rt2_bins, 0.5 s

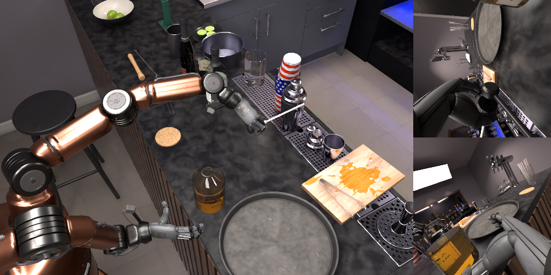R 475 246 85, 32 94 -13, 95 -32 0, 81, tips 13 -32 89, 18 110 90, 3 111 91, -11 111 88. L 625 596 155, 50 45 -74, -67 74 -1, 33, tips 12 -16 104, 20 -62 105, 5 -62 105, -9 -36 47. Camera 761 -270 1055, -24 63 -74, 95 30 -5

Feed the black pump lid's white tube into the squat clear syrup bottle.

0 128 128 128 128 128 128 0 128 128 128 128 128 128 128 128 128 128 128 128 128 128 164 128 128 128 197 128 128 128 128 128 128 128 128 128 128 128 128
